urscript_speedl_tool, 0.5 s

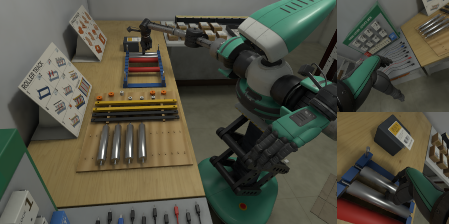R -138 664 1480, 5 97 -25, -7 25 97, 17, tips 22 27 123, 15 73 126, 6 45 63, -10 43 56, -22 42 51. L 274 408 372, 0 100 0, 96 0 28, 96, tips 15 12 123, 21 -106 124, 4 -106 125, -13 -107 122, -28 -104 102. Base. Camera 710, 3 62 78, 100 -4 0

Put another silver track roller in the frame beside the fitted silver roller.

speedl(in_tool([-0.001, 0.000, -0.025, 0.00, 0.00, 0.00]), a=5) # right
rq_move(187) # right
set_thumb([0.000, -0.002, 0.000]) # right
set_index([0.000, 0.000, 0.000]) # right
set_middle([0.000, 0.000, 0.000]) # right
set_ring([0.000, 0.000, 0.000]) # right
set_little([0.000, 0.000, 0.000]) # right
speedl(in_tool([0.000, 0.000, 0.000, 0.00, 0.00, 0.00]), a=5) # left
rq_move(0) # left
set_thumb([0.000, 0.000, 0.000]) # left
set_index([0.000, 0.000, 0.000]) # left
set_middle([0.000, 0.000, 0.000]) # left
set_ring([0.000, 0.000, 0.000]) # left
set_little([0.000, 0.000, 0.000]) # left
set_base([0.000, 0.000, 0.000])
